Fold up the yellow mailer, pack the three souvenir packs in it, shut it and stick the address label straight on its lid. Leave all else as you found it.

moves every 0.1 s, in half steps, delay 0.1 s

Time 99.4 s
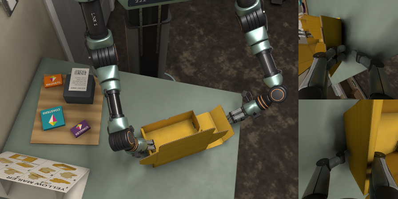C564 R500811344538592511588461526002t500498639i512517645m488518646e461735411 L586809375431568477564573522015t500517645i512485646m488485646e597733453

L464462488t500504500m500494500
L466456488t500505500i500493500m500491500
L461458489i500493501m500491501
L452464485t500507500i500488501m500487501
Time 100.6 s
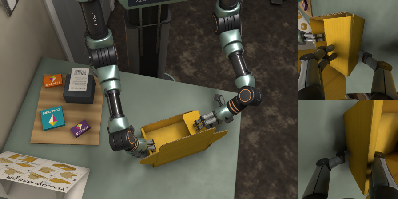C564 R500811344537592511588461527002t500498639i512517645m488518646e461735412 L556798364442579480575562525057t500535645i512458646m488464646e572738452

L486516497508500481500t500495500i500512500
L496516500506500485500t500497500i500502501m500502500
L498518499505500489500t500495499i500502500m500505499
L500518500504500491500t500494499i500502500m500507499
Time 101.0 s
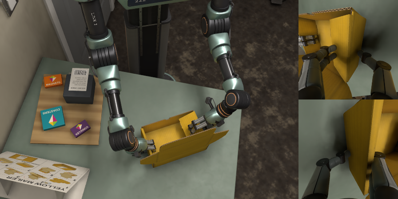C564 R500811344537592511588461527002t500498639i512517645m488518646e461735412 L554802364453587484582550528050t500531646i512464647m488464647e566738450

L500518500501500492500
L501518503501500492500t500496500i500504500m500506500
L501516503503500493500t500496500i500504500m500506500
L502516501502500494500t500496499i500504499m500506499
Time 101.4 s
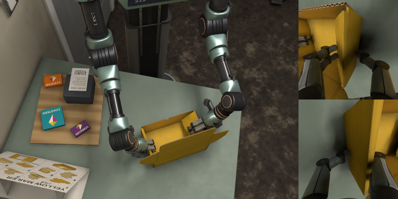C564 R500811344537592511588461527002t500498639i512517645m488518646e461735412 L554806364458589485585545529041t500525645i512467646m488468646e564738449

L504516502502500496500t500495499i500505500m500507500
L506512502t500494498i500505499m500508499
L507508503501500498500t500494499i500505500
L507506505t500494499i500506499m500508499
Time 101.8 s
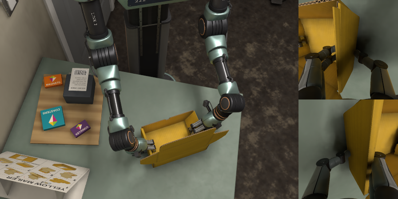C564 R500811344537592511588461527002t500498639i512517645m488518646e461735412 L555808364460590486586543529031t500520643i512471646m488472646e565738448

L507506505t500494499i500506499m500509499
L507504503i500508498m500511498
Lt500494498i500509498m500513497
Li500510498m500514497
